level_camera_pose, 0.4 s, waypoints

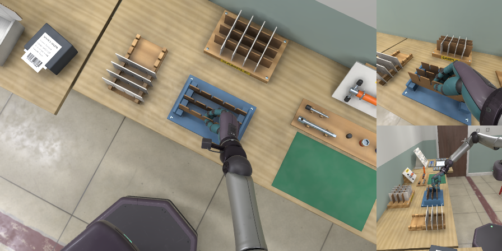R 49 1297 211, -51 82 26, 41 -4 91, 0, tips 15 40 125, 24 55 126, 6 54 126, -10 41 62, -22 39 56. Camera 1389, -1 99 15, 100 1 0
R512824303449582526541496591000t500500500i500500500m500500500r500500500l500500500

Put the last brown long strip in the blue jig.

R512829303451583526540495591000t499504499i499498499m500498499r500499501l501500501
